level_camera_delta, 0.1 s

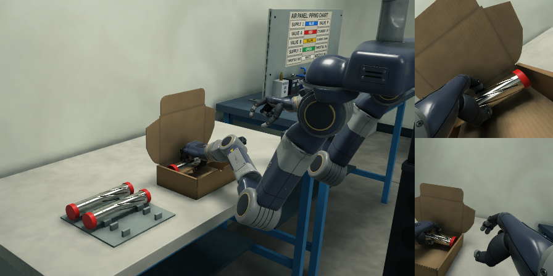R 202 423 1534, -67 73 -14, -63 -45 63, 46, tips 15 16 124, 23 77 125, 6 77 125, -10 40 66, -22 39 59. L -37 563 1414, -32 86 39, 68 50 -54, 28, tips 15 -25 124, 23 -69 124, 6 -68 125, -10 -43 56, -22 -42 51. Base. Camera 610, 1 31 95, 100 -4 0

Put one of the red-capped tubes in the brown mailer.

R500500500500500500501t500500500i500501500m500500500r500500500l500500499 L500510499500500500485t503469489i499515496m499514495r500501501l500500500 B500500500
